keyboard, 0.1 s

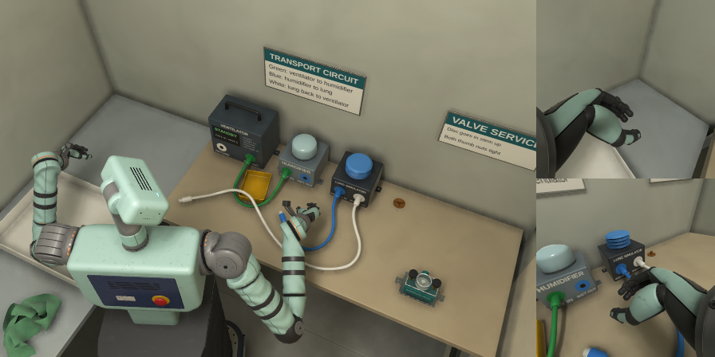R 85 1452 968, -27 64 72, 96 12 26, 24, tips 13 21 105, 20 57 105, 6 57 105. L -666 1319 1118, 63 66 41, 65 -17 -74, 23, tips 13 -21 104, 20 -57 106, 5 -57 105. Base. Camera 1569, -2 80 60, 100 3 0

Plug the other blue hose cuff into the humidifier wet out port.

R> a10 f6 s4 q4 l2 x1 L> x1
